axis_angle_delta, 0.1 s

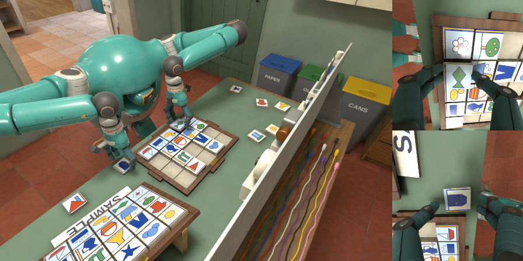R 380 -237 46, 0 0 -100, -98 -18 0, 70, tips 0 -44 146, 12 43 147, -12 43 147. L 368 32 55, 9 2 -100, 99 13 9, 51, tips 0 34 145, 12 -34 147, -12 -34 147. Base. Camera 907 -423 657, -51 52 -68, 70 71 2

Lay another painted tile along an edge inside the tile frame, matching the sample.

right position: 0.1 -0.3 -1.1; gripper: 6.2; thumb: 0.0 0.5 0.0; index: 0.0 -0.5 0.0; middle: 0.0 -0.5 0.0
left position: 0.0 0.0 -0.6; rotation: 0.05 0.07 -1.00 0.4; gripper: 3.6; thumb: 0.0 -0.8 -0.1; index: 0.0 0.5 -0.1; middle: 0.0 0.6 -0.1
base: 0.0 0.0 0.0
